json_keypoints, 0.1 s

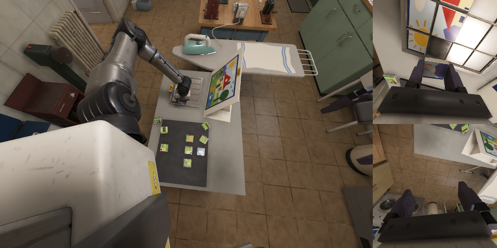R 499 43 589, 0 0 -100, 0 100 0, 94. L 262 519 58, -14 4 -99, 94 -31 -15, 45. Base. Head 75 69. Camera 175 54 813, 9 35 -93, 97 -26 0
{"right": {"points": [499.2, 42.7, 708.5, 499.3, -14.1, 588.4, 499.3, 99.9, 588.6]}, "left": {"points": [278.6, 514.4, 176.8, 292.4, 509.2, 53.4, 231.3, 529.2, 62.8]}, "base": [0.0, 0.0, 0.000], "head": [1.309, 1.199]}

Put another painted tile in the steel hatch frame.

{"right": {"points": [499.1, 42.6, 708.5, 499.2, -14.3, 588.4, 499.2, 99.7, 588.5]}, "left": {"points": [287.2, 535.0, 170.7, 295.7, 531.8, 47.8, 244.9, 553.4, 56.4]}, "head": [1.309, 1.197]}
